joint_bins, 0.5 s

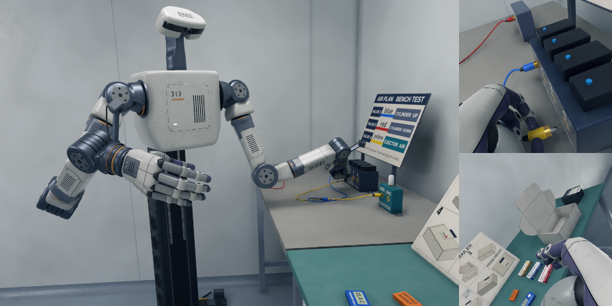R joints 16 36 1 109 -107 53 -127, 588 -220 294, 22 93 -31, 97 -24 -3, 96, tips 15 -12 123, 21 106 124, 4 106 125, -13 107 122, -28 104 102. L joints 17 7 61 95 -47 -85 88, 264 690 38, 18 33 -93, 87 -50 0, 2, tips 18 -34 106, 20 -57 108, 7 -46 62, -10 -43 56, -22 -42 51. Torso joints 803. Base. Camera 1140 -496 442, -83 53 -18, 55 83 -4

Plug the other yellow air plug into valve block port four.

128 128 128 128 128 128 128 255 128 128 128 128 128 128 128 128 128 128 128 128 128 128 128 128 128 128 127 128 129 128 0 128 128 128 128 128 128 128 128 128 128 128 128 128 128 128 128 128 128 128
